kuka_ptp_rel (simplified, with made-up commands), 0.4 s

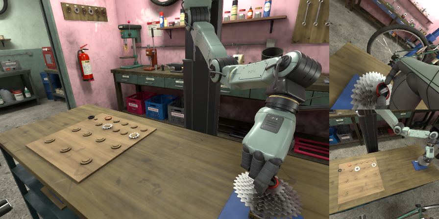R joints -31 52 53 -29 -86 53, 771 311 133, -6 -2 -100, 90 -43 -5, 20, tips 23 29 129, 23 83 131, 8 53 81, -13 50 72. Torso joints 645. Base. Camera 1150 226 450, -86 -36 -37, -36 93 -5

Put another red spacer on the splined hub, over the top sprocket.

PTP_REL {A1 -1.09, A2 -2.17, A3 2.52, A4 -3.69, A5 1.55, A6 1.10}
GRIP(5.1)
